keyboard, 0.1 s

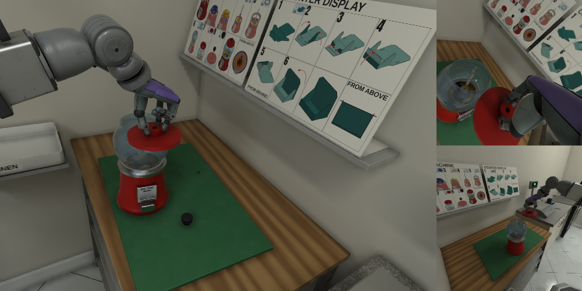R -109 312 578, 1 100 -1, 63 0 77, 24, tips 15 25 122, 24 64 123, 6 66 122, -8 28 65, -16 31 57. Base. Camera 646, 6 51 86, 99 -12 0

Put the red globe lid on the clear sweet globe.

> a10 r8 w19 x15
